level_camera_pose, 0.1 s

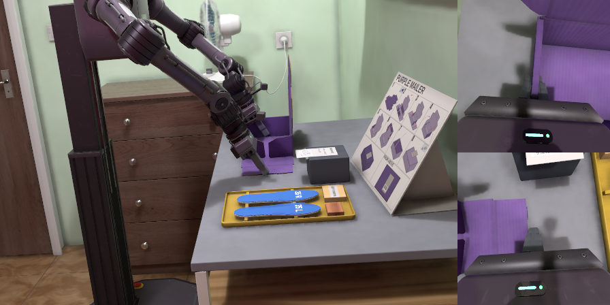R 56 549 1613, 50 87 -4, -7 0 -100, 0. L 86 546 2040, 48 88 -3, -7 1 -100, 9. Base. Camera 567, -3 29 96, 100 9 0
R514637653550587496493500400000 L522637760548588497493501400009 B500500500

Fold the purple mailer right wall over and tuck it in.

R514638654 L522638760550587498494501400005
